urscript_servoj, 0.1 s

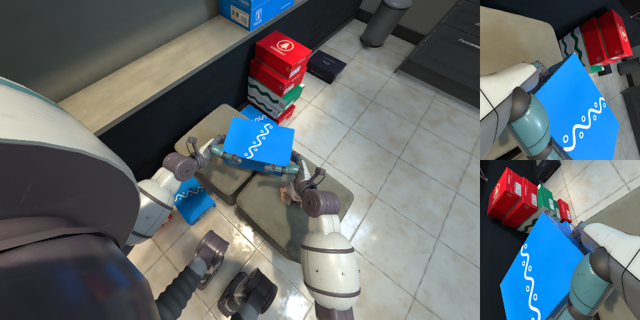R joints 33 20 -33 113 37 -46 83, 559 110 554, -4 96 -26, 81 -12 -57, 119, tips 22 -44 130, 29 164 127, 5 167 128. L joints -1 8 13 127 36 -38 83, 498 261 557, 65 -71 -27, -49 -67 56, 119, tips 21 44 130, 29 -166 125, 5 -168 126. Torso joints 281. Base. Head 37 65. Camera 226 37 1207, 33 26 -91, 61 -79 0
servoj([0.5724, 0.3426, -0.5681, 1.9661, 0.6542, -0.8022, 1.4571]) # right
rq_move(0) # right
set_thumb([0.022, -0.044, 0.130]) # right
set_index([0.029, 0.164, 0.127]) # right
set_middle([0.005, 0.167, 0.128]) # right
servoj([-0.0116, 0.1430, 0.2209, 2.2112, 0.6360, -0.6667, 1.4498]) # left
rq_move(0) # left
set_thumb([0.021, 0.044, 0.130]) # left
set_index([0.029, -0.166, 0.125]) # left
set_middle([0.005, -0.168, 0.126]) # left
set_torso([0.281])
set_base([0.000, 0.000, 0.0000])
set_head([0.6531, 1.1359])

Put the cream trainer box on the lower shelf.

servoj([0.5530, 0.4105, -0.5376, 2.0106, 0.7505, -0.7647, 1.4670]) # right
set_index([0.031, 0.146, 0.138]) # right
set_middle([0.007, 0.143, 0.140]) # right
servoj([0.0589, 0.2400, 0.1173, 2.2053, 0.7310, -0.6942, 1.4102]) # left
set_index([0.030, -0.144, 0.139]) # left
set_middle([0.007, -0.145, 0.138]) # left
